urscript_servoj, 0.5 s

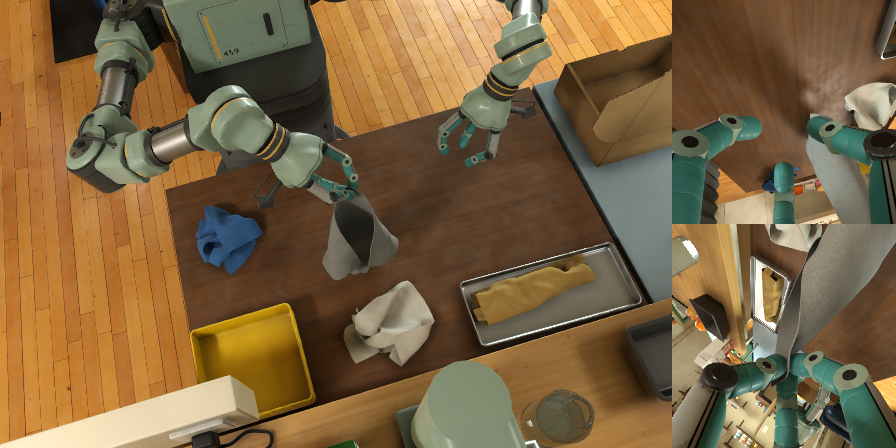R joints 97 16 -68 93 108 -83 -68, 558 98 1105, 35 61 -71, -94 24 -26, 0, tips 0 -6 145, 7 7 146, -5 6 145. L joints 93 69 -75 99 143 -106 -94, 478 347 989, 14 -40 -91, 94 34 0, 44, tips 0 30 146, 26 -15 147, -26 -15 146. Torso joints 280. Base. Camera 1003 17 1953, -42 5 -91, 27 96 -7
servoj([1.6957, 0.2867, -1.1911, 1.6217, 1.8848, -1.4548, -1.1895]) # right
rq_move(255) # right
set_thumb([0.000, -0.006, 0.145]) # right
set_index([0.007, 0.007, 0.146]) # right
set_middle([-0.005, 0.006, 0.145]) # right
servoj([1.6294, 1.2084, -1.3167, 1.7286, 2.4973, -1.8466, -1.6375]) # left
rq_move(177) # left
set_thumb([0.000, 0.030, 0.146]) # left
set_index([0.026, -0.015, 0.147]) # left
set_middle([-0.026, -0.015, 0.146]) # left
set_torso([0.280])
set_base([0.000, 0.000, 0.0000])

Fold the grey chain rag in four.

servoj([1.6651, 0.3295, -1.2268, 1.8186, 1.8041, -1.4279, -1.0402]) # right
set_thumb([0.000, 0.004, 0.139]) # right
set_index([0.003, 0.001, 0.142]) # right
set_middle([-0.002, 0.001, 0.143]) # right
